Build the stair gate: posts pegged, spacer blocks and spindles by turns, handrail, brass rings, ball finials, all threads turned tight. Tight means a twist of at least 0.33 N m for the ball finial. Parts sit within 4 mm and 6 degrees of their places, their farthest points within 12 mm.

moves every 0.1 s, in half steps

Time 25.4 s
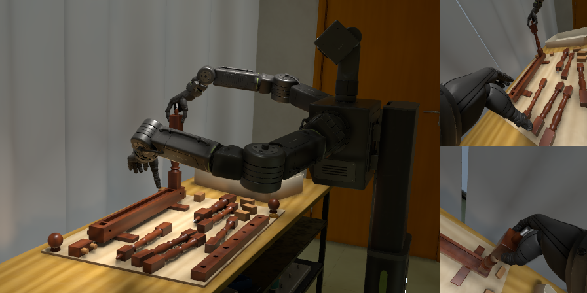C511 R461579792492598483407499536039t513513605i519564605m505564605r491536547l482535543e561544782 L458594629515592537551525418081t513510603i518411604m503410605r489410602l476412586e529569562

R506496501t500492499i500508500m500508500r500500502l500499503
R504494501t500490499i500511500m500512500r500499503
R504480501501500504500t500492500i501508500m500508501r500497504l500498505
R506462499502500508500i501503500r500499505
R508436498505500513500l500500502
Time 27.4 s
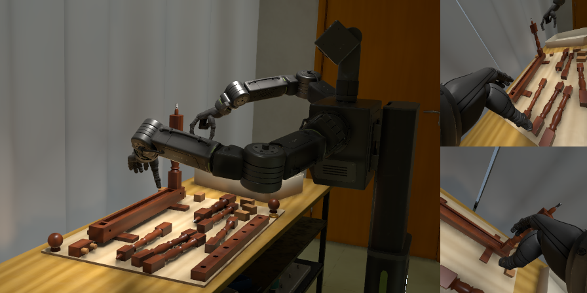C511 R487591763485599495408488538058t513504604i520574605m505575606r491534555l482533550e582540794 L459594629515592537551525418081t513510603i518411604m503410605r489410602l476412586e529569562

R510628424505502487500
R510630424505502487500e427540473
R510630422505502487500e423544468
R510628424503502487500e422548462
R510628424503502487500e423554457
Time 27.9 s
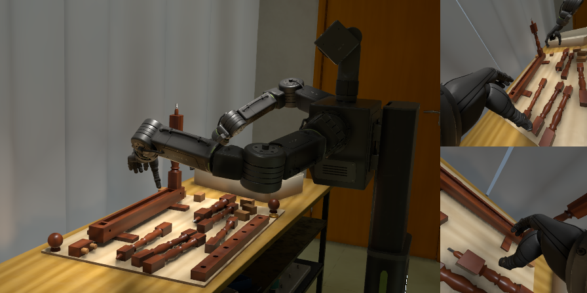C511 R488617748495600498408496539058t513504604i520574605m505575606r491534555l482533550e568548788 L459594629515592537551525418081t513510603i518411604m503410605r489410602l476412586e529569562

R511628428504502489500e424560451
R510624441502502491500e437564456
R507618458503500493500e448566460
R505600476e465560469
R506580489
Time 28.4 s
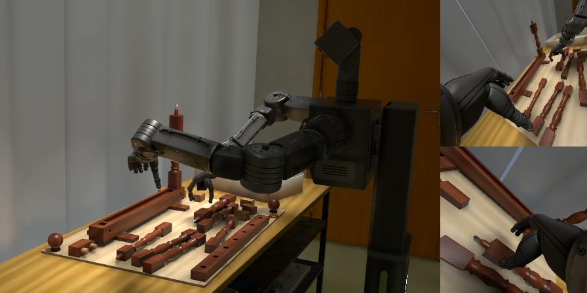C511 R489641738501600500408501540058t513504604i520574605m505575606r491534555l482533550e556560780 L459594629515592537551525418081t513510603i518411604m503410605r489410602l476412586e529569562

R505550497
hold
hold
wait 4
R500498502
hold
